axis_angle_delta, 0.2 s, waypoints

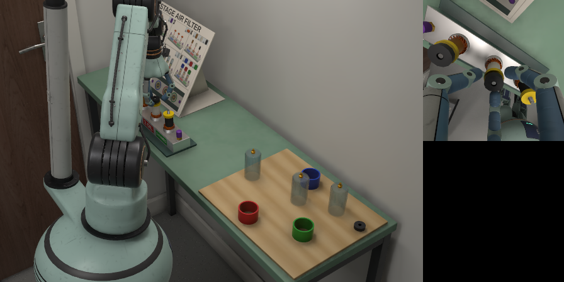R 301 411 968, -1 -1 -100, 5 -100 1, 39, tips 0 -27 146, 25 12 146, -23 16 146. Base. Camera -465 -1045 1991, 45 67 -59, 83 -56 -1

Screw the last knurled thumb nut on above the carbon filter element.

position: 0.0 0.0 0.1; rotation: -0.18 0.30 0.94 0.1; gripper: 3.8; thumb: 0.0 0.0 0.0; index: -0.1 0.1 0.0; middle: -0.1 -0.2 0.0
base: 0.0 0.0 0.0
